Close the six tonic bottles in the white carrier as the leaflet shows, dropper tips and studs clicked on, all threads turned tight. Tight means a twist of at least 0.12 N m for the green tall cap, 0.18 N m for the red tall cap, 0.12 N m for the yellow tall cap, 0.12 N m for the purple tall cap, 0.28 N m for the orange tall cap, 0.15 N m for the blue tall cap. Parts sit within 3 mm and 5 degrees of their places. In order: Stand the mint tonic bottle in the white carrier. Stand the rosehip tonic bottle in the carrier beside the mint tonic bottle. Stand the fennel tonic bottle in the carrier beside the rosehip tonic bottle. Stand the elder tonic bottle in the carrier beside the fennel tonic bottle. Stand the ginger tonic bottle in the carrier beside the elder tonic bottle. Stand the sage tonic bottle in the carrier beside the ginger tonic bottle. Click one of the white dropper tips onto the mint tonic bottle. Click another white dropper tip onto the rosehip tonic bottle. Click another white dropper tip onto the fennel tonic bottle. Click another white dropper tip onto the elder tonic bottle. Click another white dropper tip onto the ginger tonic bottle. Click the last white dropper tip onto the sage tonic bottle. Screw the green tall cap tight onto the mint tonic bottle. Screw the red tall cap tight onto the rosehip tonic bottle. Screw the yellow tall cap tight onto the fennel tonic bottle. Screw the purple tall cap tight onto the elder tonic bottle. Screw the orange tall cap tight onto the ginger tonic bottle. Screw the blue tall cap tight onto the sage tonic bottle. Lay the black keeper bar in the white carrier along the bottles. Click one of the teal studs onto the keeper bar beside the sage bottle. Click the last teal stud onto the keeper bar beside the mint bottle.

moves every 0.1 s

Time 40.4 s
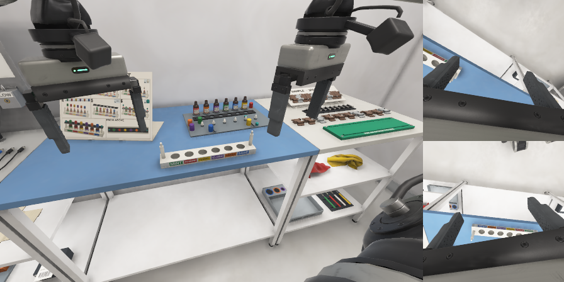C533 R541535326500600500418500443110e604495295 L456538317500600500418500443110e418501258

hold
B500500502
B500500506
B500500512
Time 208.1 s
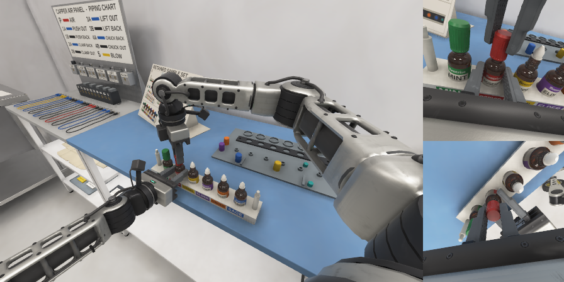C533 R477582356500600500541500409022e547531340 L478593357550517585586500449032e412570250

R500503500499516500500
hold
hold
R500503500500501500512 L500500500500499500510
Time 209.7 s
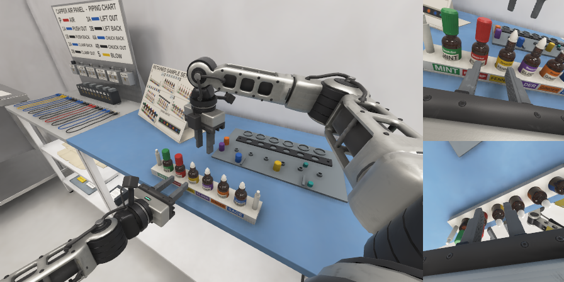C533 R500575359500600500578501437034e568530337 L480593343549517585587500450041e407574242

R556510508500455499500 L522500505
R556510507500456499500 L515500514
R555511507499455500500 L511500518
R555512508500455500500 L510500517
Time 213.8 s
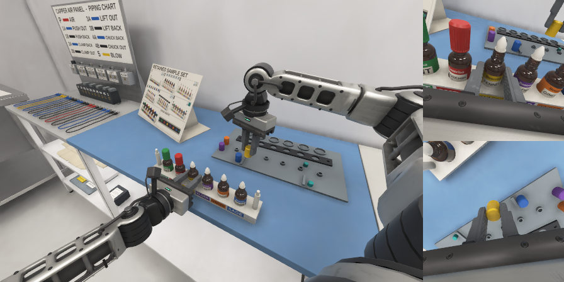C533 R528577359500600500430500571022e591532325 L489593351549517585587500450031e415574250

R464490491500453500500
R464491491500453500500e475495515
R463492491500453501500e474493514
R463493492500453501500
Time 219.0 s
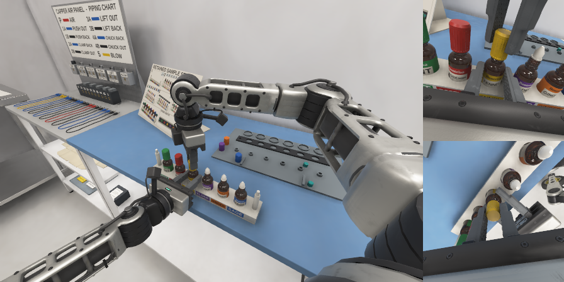C533 R488581349500600500531500405022e559532339 L489593351549517585587500450031e415574250

hold
hold
R500503501500500500511
hold
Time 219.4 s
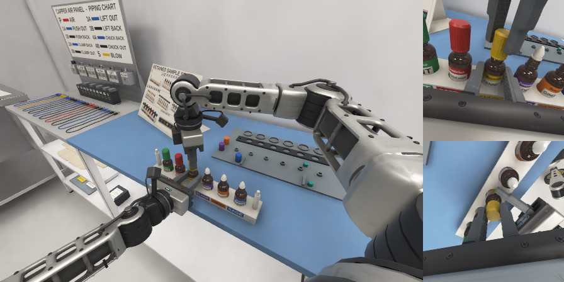C533 R488582349500600500527500404033e559532339 L489593351549517585587500450031e415574250

R500502500
hold
R500499500500497500500
R500498500500479500500
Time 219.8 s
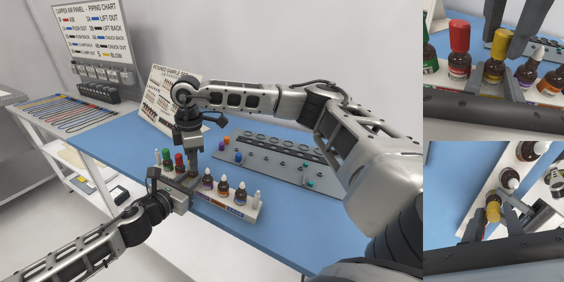C533 R488582349500600500529500404033e559532339 L489593351549517585587500450031e415574250

R500498500500459500500
R500499500500450500500
R500500500500448500500
R500500500500448500500e500497500 Le500501500
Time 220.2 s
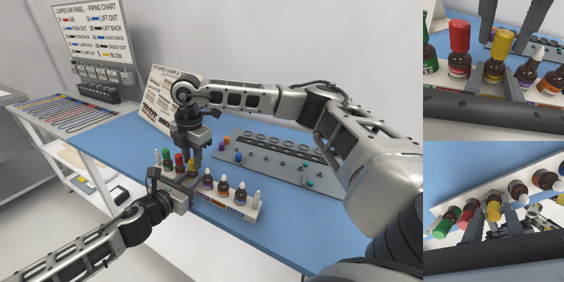C533 R488582349500600500583500444033e559533339 L489593351549517585587500450031e415574250

R500500500500448500500
R500499500500449500500
R500500500500449500500
R500500500500448500500
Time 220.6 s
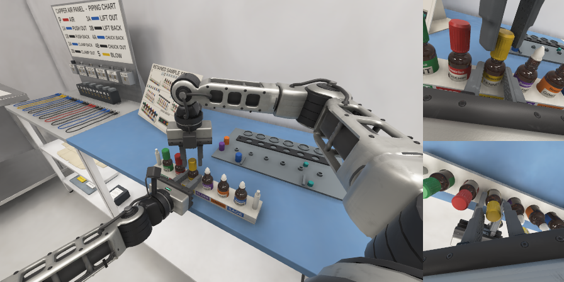C533 R488581349500600500598500518033e559532339 L489592351549517585587500450031e415574250

R500500500500448500500
R500500500500448500500
R500500500500448500500
R500500500501448500500e499498500
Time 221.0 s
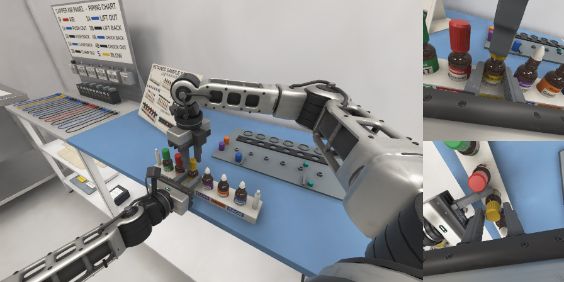C533 R488581349500600500557500582033e559533339 L489592351549517585587500450031e415574250

R500500500501448500500
R500500500500448500500
R500501500499449500500
R500500500500449500500
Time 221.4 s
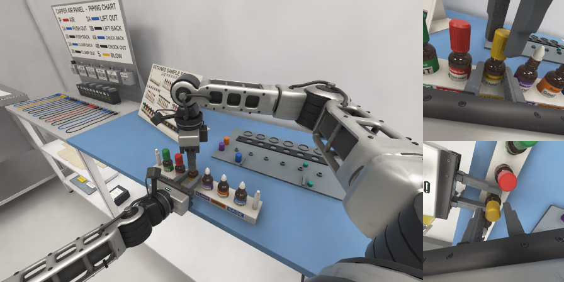C533 R488582349500600500483500599033e559533339 L489593351549517585587500450031e415574250

R500500500500448500500
R500500500500448500500e500497500 Le499500500
R500500500500448500500
R500499500500448500500
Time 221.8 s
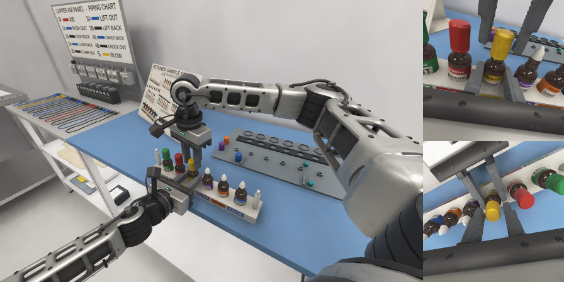C533 R488581349500600500419500558033e559532339 L489592351549517585587500450031e415574250

R500500500500452500500
R500500500500470500500
R500500500500489500500
hold
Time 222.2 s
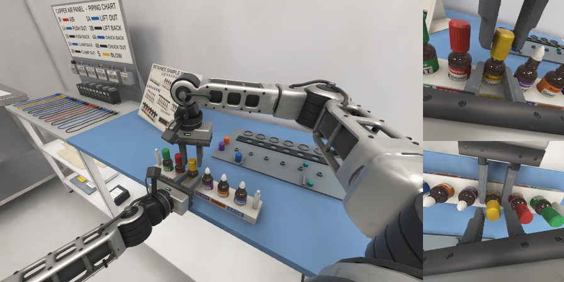C533 R488581349500600500401500516033e559533339 L489592351549517585587500450031e415574250

hold
R500500500500501500492
hold
R500500500500500500492
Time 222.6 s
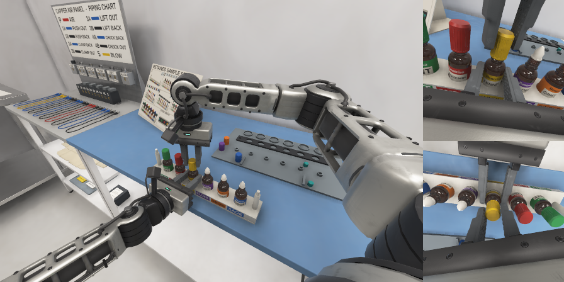C533 R488581349500600500401500516022e559533339 L489592351549517585587500450031e415574250

hold
R500501500500504500500
R500502500500522500500
R500503500500542500492
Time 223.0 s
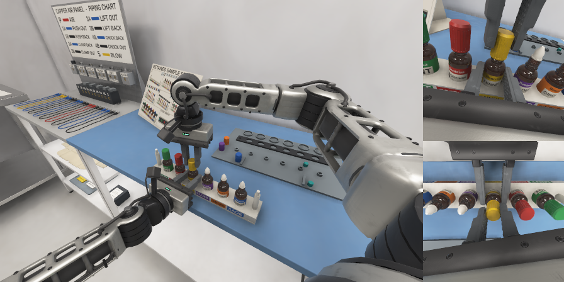C533 R488581349500600500407500537022e559533339 L489593351549517585587500450031e415574250

R500503500500552500500
R500503500500554500500e500499501
R500503500500554500500
R500503500500555500500
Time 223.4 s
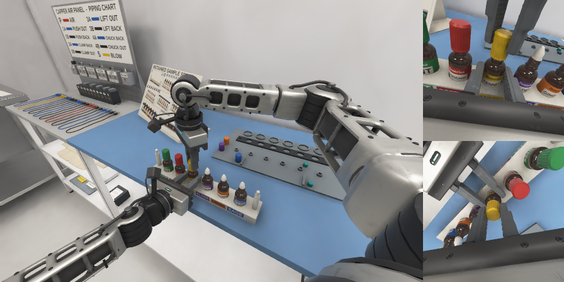C533 R488582349500600500462500593022e559533339 L489593351549517585587500450031e415574250

R500503500500555500500
R500503500500554500500
R499503500500554500500e500499501
R499503501500554500500
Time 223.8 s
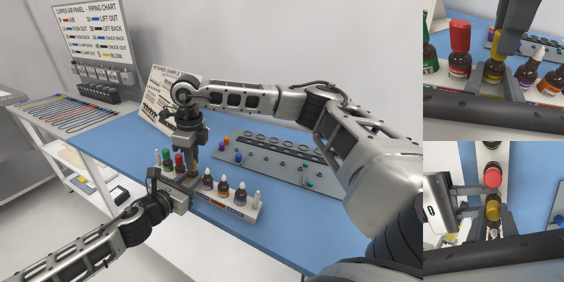C533 R488582349500600500541500591022e559533339 L489593351549517585587500450031e415574250

R500503501500555500500
R500503501500555500500
R500503501500554500500
R500503501500554500500e501499500
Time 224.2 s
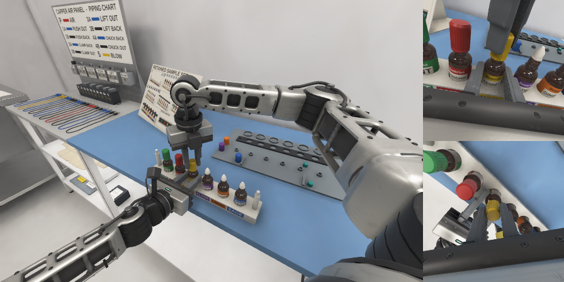C533 R488582349500600500594500534022e559533339 L489593351549518585587500450031e415574250

R500503501500555500500
R500503501500555500500
R500503501501555500500
R500503501501554500500
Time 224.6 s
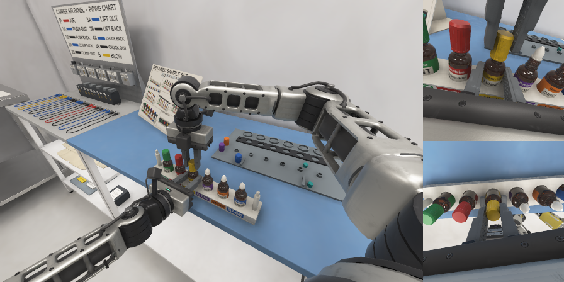C533 R488583349500600500589500455022e559533339 L489593351549517585587500450031e415574250

R500503501500554500500e501499500 Le499501499
R501503501500552500500
R501503501500542500500
R501503501500529500500
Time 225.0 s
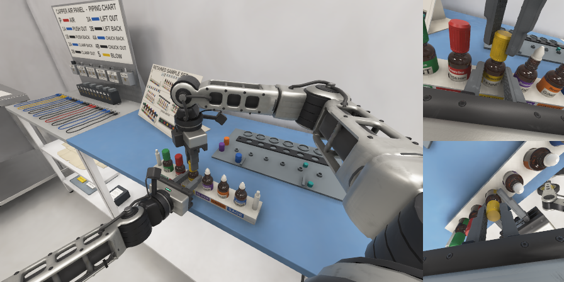C533 R488582349500600500543500410022e559533339 L489593351550517585586500449031e415574250

R500503501500515500500
R500503501500507500500
hold
hold
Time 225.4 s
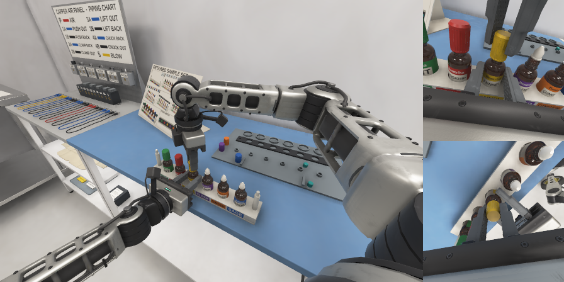C533 R488582349500600500536500407022e559533339 L489593351551517584586500449032e415574250

R500503501500502500512 L500500500500498500510
L500500500500498500509
hold
hold
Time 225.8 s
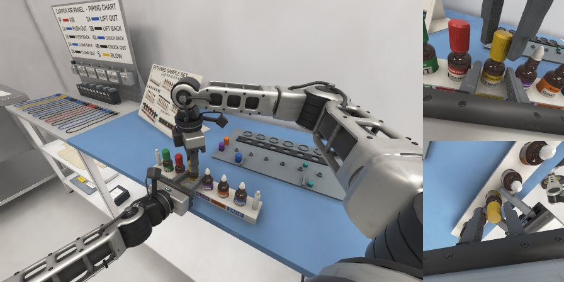C533 R488583349500600500535500406034e559533339 L489593351550517585586500450041e415574250

R500498499 L499500499
R500491500 L495500492
R501482502500498500500 L490501485
R505479510500488500500 L489501480
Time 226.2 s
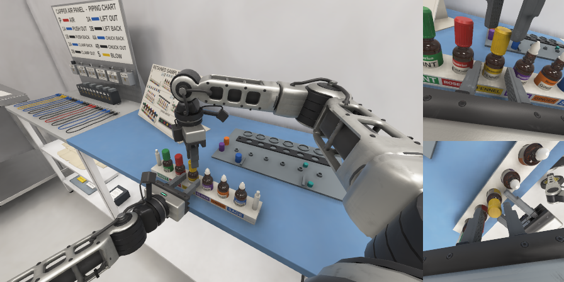C533 R488578350500600500538500408034e559532339 L486593346549517585587500450041e412574247

R510481520500476500500 L492500479
R515490529500464500500 L504500479e493508487
R518501534500457500500e507499498 L517500480e502511493
R519507536501454500500 L524500486e509510500
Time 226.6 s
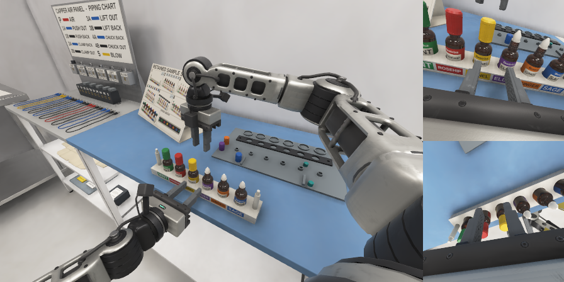C533 R495575363500600499581500441034e562530338 L490592337549517585587500450041e409577241

R519509536501452500500 L526499495e514508507
R518512535500452500500 L522501506e516504512
R518513536500453500500 L515501515e515500515
R518513535501453500500 L511500518e514498515
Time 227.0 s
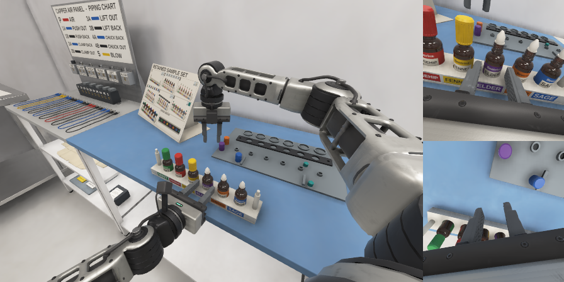C533 R503579379500600499600500508034e562531338 L498593341549517585587500450041e416578246

R518513534501452500500 L510499517e513498513
R517513535501452500500 L506499510
R517514533501455500500
R513516526500464500500
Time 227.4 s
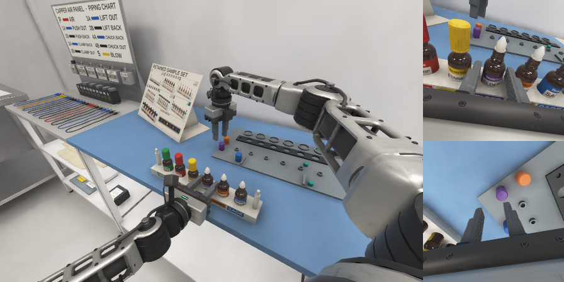C533 R511585393500600500573500568034e559533339 L500592344549517585587500450041e419578249

R509517517500475500500 L500500500
R504513509501487500500
R501507503
hold
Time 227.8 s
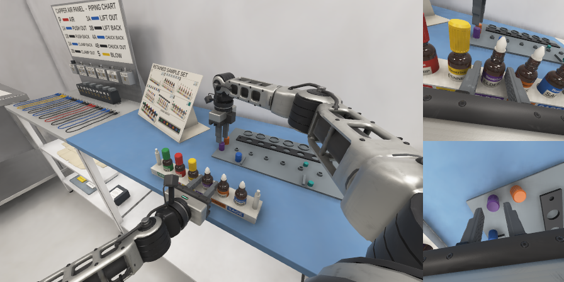C533 R512590397500600500560500580034e556535339 L500592344549517585587500450041e419578249

hold
hold
R500506499
R500513499
R501517499
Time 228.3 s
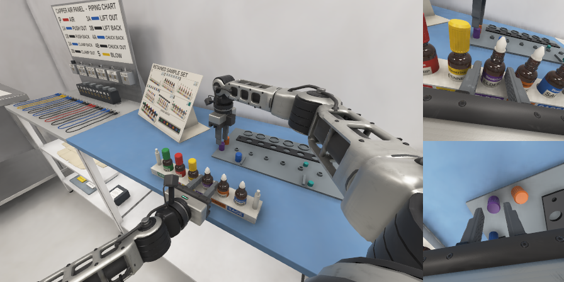C533 R512593396500600500560500580034e556536339 L500592344549517585587500450041e419578249

R500516500
R500511500
R500506500
hold
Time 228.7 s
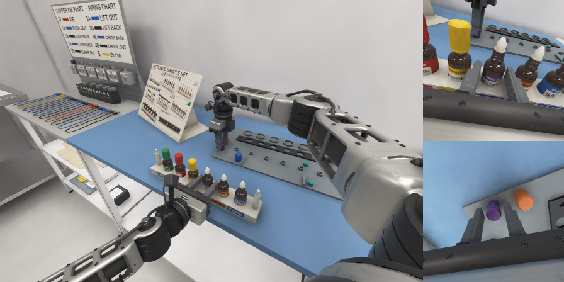C533 R512598396500600500560500580034e556538339 L500592344549517585587500450041e419578249

hold
hold
R500500500500500500466 L500500500500500500460
hold
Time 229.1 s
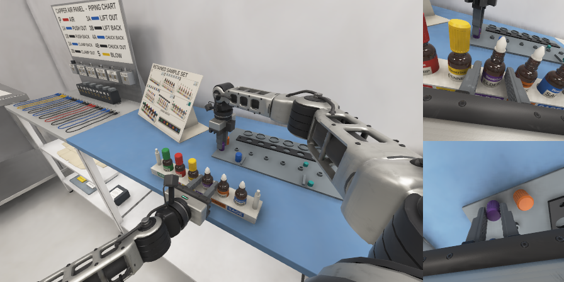C533 R512598396500600500560500580023e556538339 L500592344549517585587500450032e419578249

hold
hold
R500496500
R500488500
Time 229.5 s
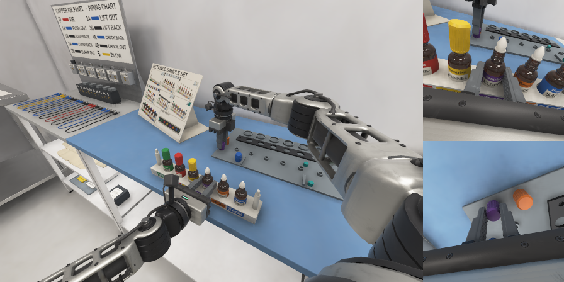C533 R512597396500600500560500580022e556538339 L500592344549517585587500450031e419578249

R499478498500496500500
R498470493500488500500
R496470486500476500500
R495476479499463500500
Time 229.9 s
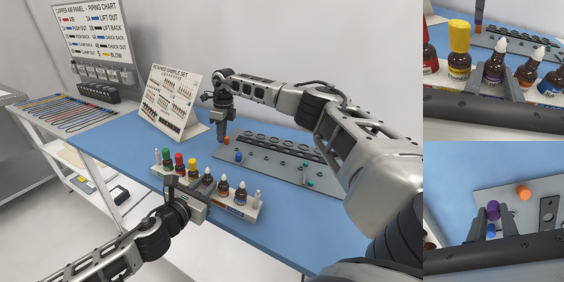C533 R511585392500600501537499593022e559534339 L500592344549517585587500450031e419578249

R494483475499456500500
R494487474500453500500
R494490474500452500500
R494491473499453500500
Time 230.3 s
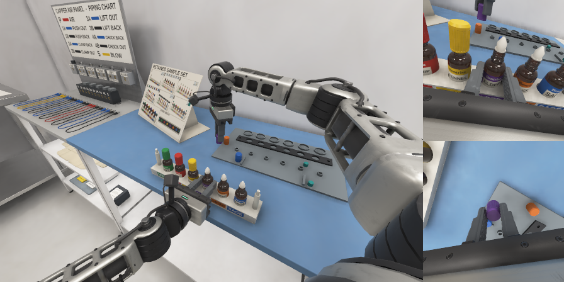C533 R508579381500600501468499595022e565532338 L500592344549517585587500450031e419578249

R493490473499453500500e509494497
R493490474500452500500
R493491474500452500500
R493491474500453499500
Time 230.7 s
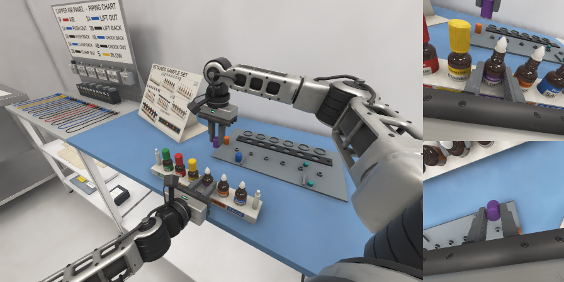C533 R505575369500600501413500550022e569530337 L500592344549517585587500450031e419578249

R494491474500453499500
R494491474499453500500
R493492473499453500500
R493494473500452500500
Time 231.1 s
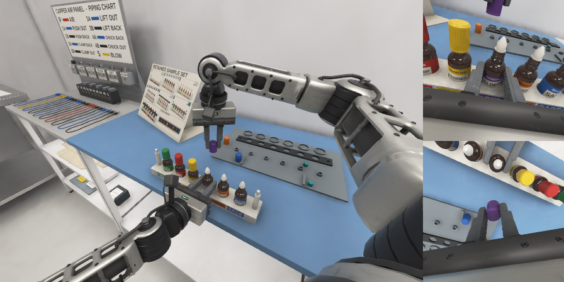C533 R503572357500600501402500481022e570530336 L500592344549517585587500450031e419578249

R493496473500452500500e499497500
R493498472499453499500e500496500
R493501474499456500500
R494506478500461500500
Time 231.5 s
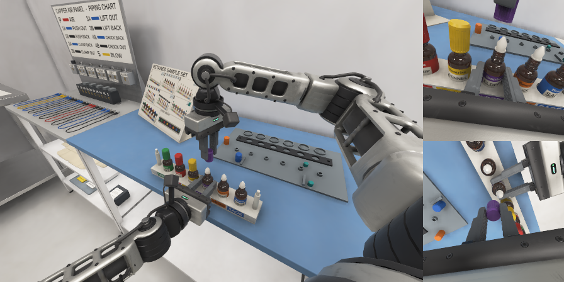C533 R500571346500600500436500423022e570529336 L500592344549517585587500450031e419578249

R496508484500473500500
R498506493500488500500
R500503499
hold
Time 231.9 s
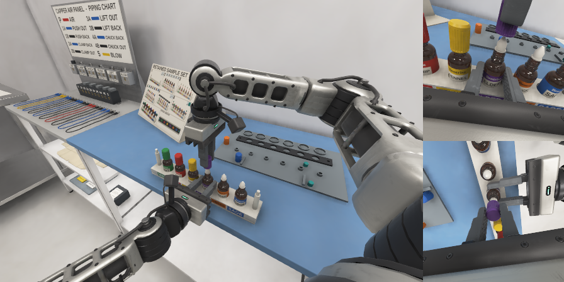C533 R499573343500600500451500413022e570530336 L500592344549517585587500450031e419578249

hold
R500500500
hold
R500505500
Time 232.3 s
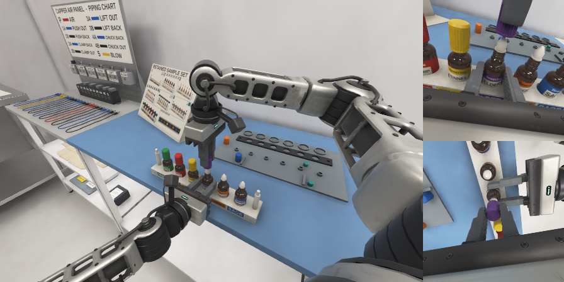C533 R499574343500600500450500413022e570530336 L500592344549517585587500450031e419578249

R500512500
R500515500
R500513500
R500510500
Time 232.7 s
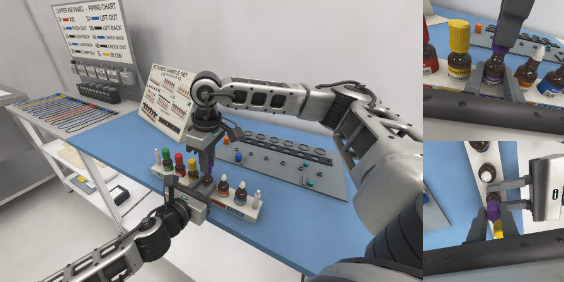C533 R499579343500600500450500413022e570532336 L500592344549517585587500450031e419578249

R500508500
R500506500500511500500
R500503500500532500500
R500503501500547500500
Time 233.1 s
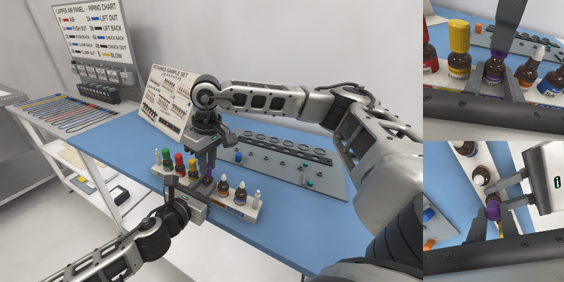C533 R499581343500600500426500432022e570533336 L500593344549517585587500450031e420578249

R500503501500551500500e500499501
R500503501500552500500
R500503501500553500500
R500503501500553500500
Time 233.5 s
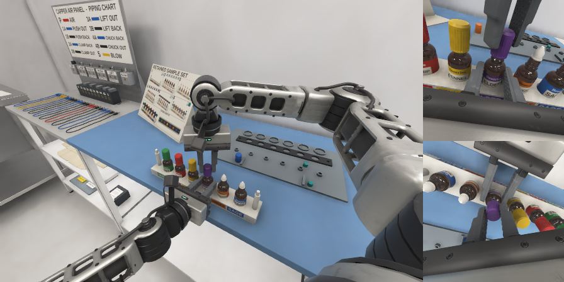C533 R499581343500600500400500503022e570533336 L500593344549517585587500450031e420578249

R500503500500552500500
R500503500500552500500e501498500
R500503501500553500500
R500503501500553500500
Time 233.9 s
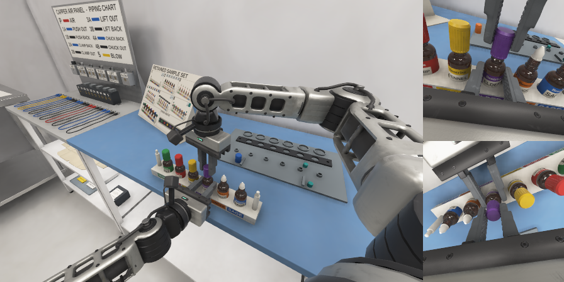C533 R499582343500600500431500572022e571533336 L500593345549517585587500450031e420579249

R500504501500553500500
R500504501500552500500
R500504500500552500500e501498500 Le500501500
R500504500500553500500
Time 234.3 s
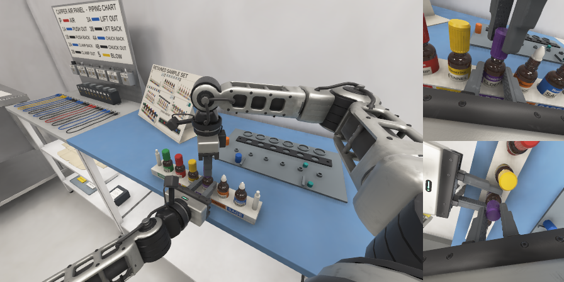C533 R499581343500600500501500600022e571533336 L500593345549517585587500450031e420578249

R500504501500553500500
R500504501500552500500
R500504501500552500500
R500504500500553500500
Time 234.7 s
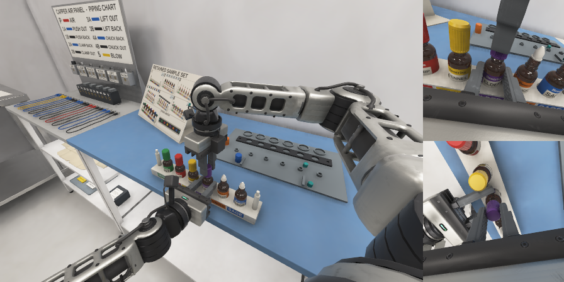C533 R499581343500600500571500570022e571533336 L500593345549517585587500450031e420578249

R500504500500553500500e501498500 Le500502499
R500504500500552500500
R500504501500552500500
R500504501500553500500
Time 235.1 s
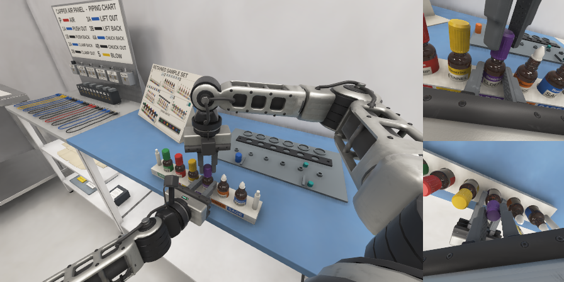C533 R499581343500600500600500500022e571532336 L500593344549517585587500450031e420579249

R500504500500553500500
R500504500500552500500
R500504500500552500500
R500504500500553500500e501498500 Le500501500
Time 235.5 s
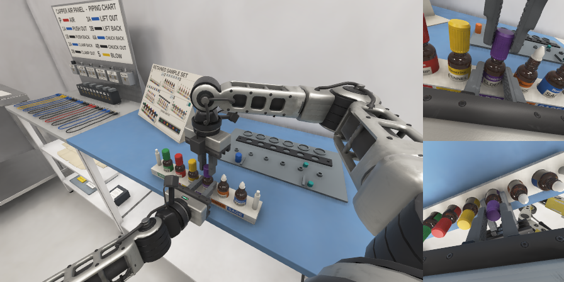C533 R499581343500600500571500430022e571533336 L500593344549517585587500450031e420579249

R500504500500553500500e500498500
R500504500500541500500e500500500
R500503500500520500500
hold
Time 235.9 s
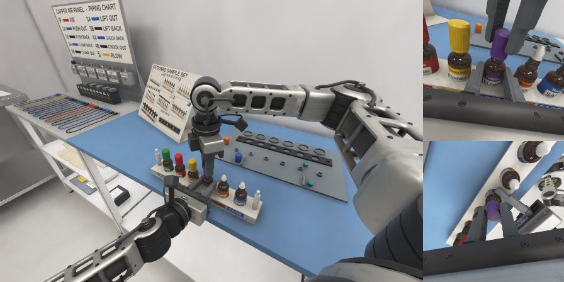C533 R499582343500600500532500405022e571532336 L500593344549517585587500450031e420579249

hold
R500503500500500500511
hold
hold
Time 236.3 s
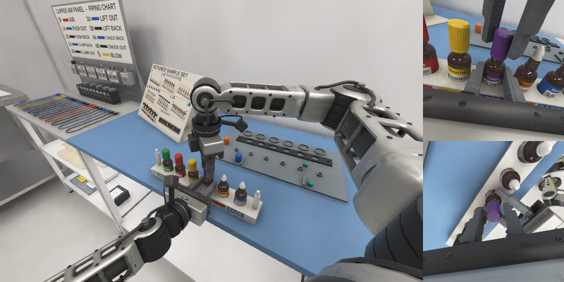C533 R499582343500600500532500405033e571532336 L500593344549517585587500450031e420579249

hold
R500500500500497500500
R500499500500479500500
R500498500500459500500
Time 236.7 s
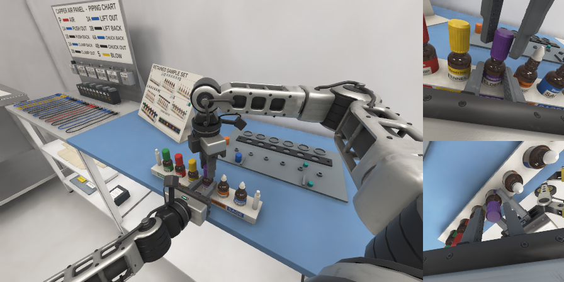C533 R499582343500600500552500414033e571532336 L500593344549517585587500450031e420579249

R500498500500450500500
R500499500500448500500
R500500500500448500500
R500500500500448500500e500498499
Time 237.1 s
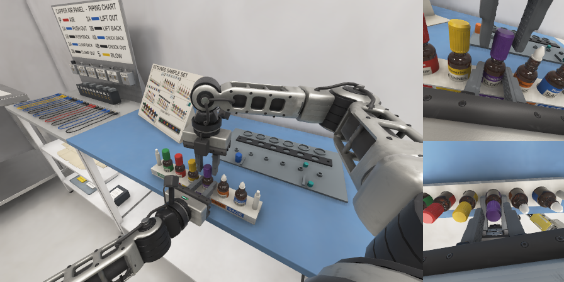C533 R499582343500600500597500475033e571533336 L500593344549517585587500450031e420579249

R500500500500448500500
R500500500500449500500
R500500500500449500500
R500500500500448500500
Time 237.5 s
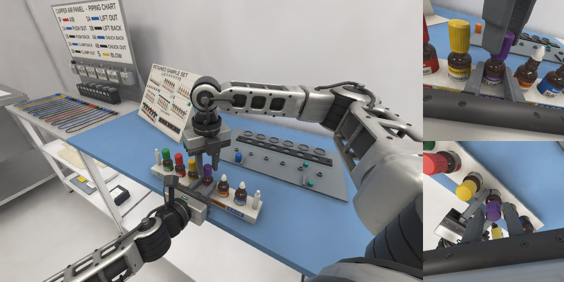C533 R499581343500600500587500550033e571532336 L500593344549517585587500450031e420579249

R500500500500448500500
R500500500500448500500e501499500
R500500500500448500500
R500500500500448500500
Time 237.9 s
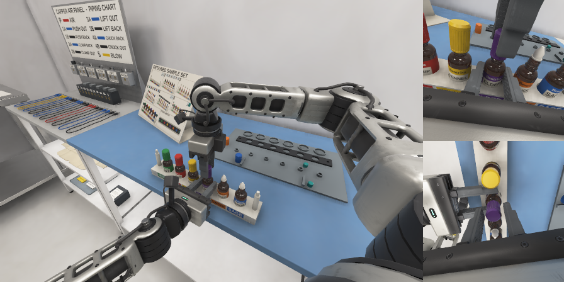C533 R499582343500600500526500597033e570533336 L500593344549517585587500450031e420579249

R500500500500448500500
R500500500500449500500
R500500500500449500500e501498500 Le500501500
R500500500500448500500
